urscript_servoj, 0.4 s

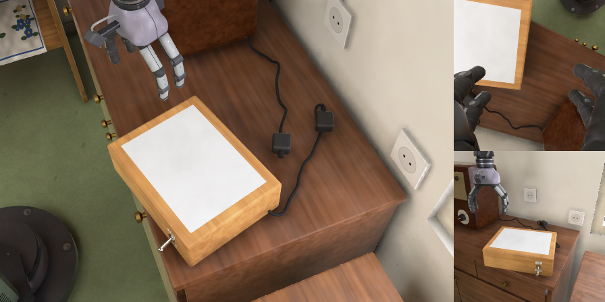R joints 77 67 67 0 -90 -147, 187 -597 199, 0 0 -100, 34 94 0, 105, tips 18 -61 147, 18 61 147, -18 61 147, -18 -61 147. Torso joints 975. Camera -339 -974 854, 53 23 -82, 39 -92 -1
servoj([1.3451, 0.067, 0.067, -0.0012, -1.5720, -2.5650])
rq_move(42)
set_thumb([0.018, -0.061, 0.147])
set_index([0.018, 0.061, 0.147])
set_middle([-0.018, 0.061, 0.147])
set_ring([-0.018, -0.061, 0.147])
set_torso([0.975])

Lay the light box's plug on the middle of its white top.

servoj([1.3255, 0.108, 0.108, -0.0006, -1.5750, -1.9322])
rq_move(96)
set_thumb([0.018, -0.050, 0.147])
set_index([0.018, 0.043, 0.147])
set_middle([-0.018, 0.043, 0.147])
set_ring([-0.018, -0.043, 0.147])
